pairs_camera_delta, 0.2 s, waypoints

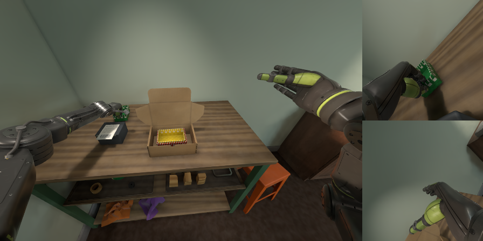R 244 -129 327, -66 -48 58, 75 -37 55, 96, tips 15 -12 123, 21 106 124, 4 106 125, -13 107 122, -28 104 102. L -403 -32 790, -22 54 81, 2 83 -55, 1, tips 15 -37 125, 21 -53 126, 4 -52 126, -13 -52 122, -28 -53 110. Base. Head 0 37. Camera 511, 0 -79 -61

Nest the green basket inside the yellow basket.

R: position x=+0 y=+0 z=+0 rotation rx=+0.0 ry=-0.1 rz=+0.1 | L: position x=+0 y=-25 z=-20 grip=-1 thumb thumb_x=+1 thumb_y=-15 thumb_z=-6 index index_x=-1 index_y=+7 index_z=-3 middle middle_x=+1 middle_y=+2 middle_z=-2 ring ring_x=+1 ring_y=+2 ring_z=-1 little little_x=+0 little_y=+2 little_z=+0 | base forward=+0 left=+0 turn_left=+0.0
